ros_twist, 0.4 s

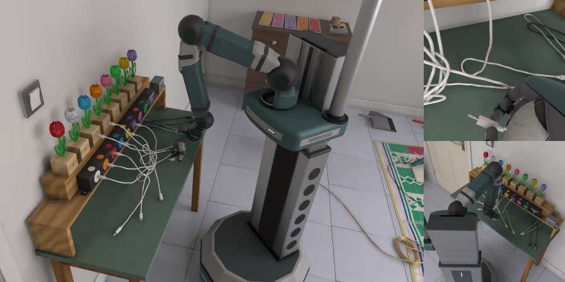R 360 -213 54, 46 32 -83, -4 -92 -38, 1, tips 17 34 106, 19 55 108, 6 45 63. Base. Camera 877 855 1040, -44 -68 -59, -86 50 7

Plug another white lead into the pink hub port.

twist: {linear: {x: -0.065, y: -0.228, z: 0.096}, angular: {x: 0.55, y: 0.23, z: -1.03}}
gripper: {position: 0.000}
thumb: {thumb_x: 0.000, thumb_y: 0.005, thumb_z: -0.002}
index: {index_x: 0.000, index_y: -0.005, index_z: -0.002}
middle: {middle_x: 0.000, middle_y: 0.000, middle_z: 0.000}
cmd_vel: {linear: {x: 0.000, y: 0.000}, angular: {z: 0.000}}
